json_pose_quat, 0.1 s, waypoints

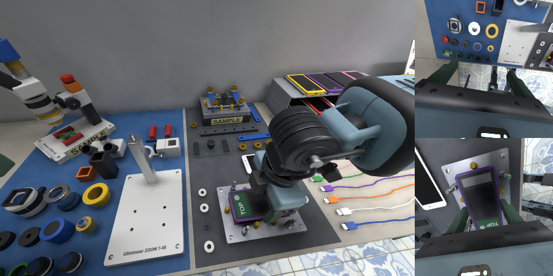R 374 -136 49, 0 1 -100, -99 -11 0, 71. L 335 300 264, 1 1 -100, 0 -100 -1, 110. Base. Camera 223 -2 414, 71 -2 -71, -3 -100 0
{"right": {"position": [0.374, -0.136, 0.049], "rotation": [0.002, -0.746, 0.666, 0.004], "gripper": 0.071}, "left": {"position": [0.335, 0.300, 0.264], "rotation": [0.004, -1.000, -0.001, -0.005], "gripper": 0.110}, "base": [0.000, 0.000, 0.000]}

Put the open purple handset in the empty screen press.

{"right": {"position": [0.374, -0.136, 0.041], "rotation": [0.005, -0.744, 0.668, 0.003], "gripper": 0.061}, "left": {"rotation": [0.000, -1.000, -0.001, 0.000]}}
